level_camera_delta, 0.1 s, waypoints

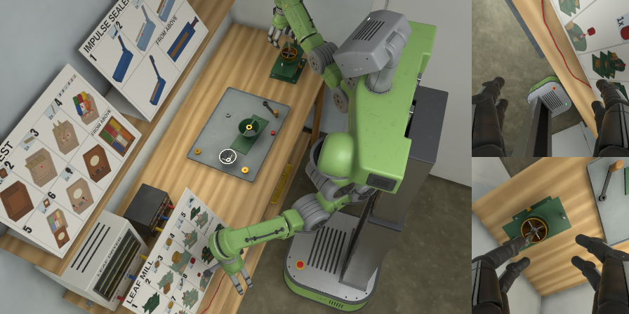R 92 1357 1394, -1 100 1, -76 0 -65, 71, tips 18 -42 147, 18 44 147, -18 40 147, -18 -40 147. L -123 1431 430, 0 100 0, -55 0 83, 126, tips 18 74 147, 18 -74 147, -18 -74 147, -18 74 147. Base. Camera 1580, -7 85 52, 100 8 0

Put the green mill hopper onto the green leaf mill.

R463519421498492500528t500486500i500513500m500516500r500484500 L500500500500500500500 B500500500
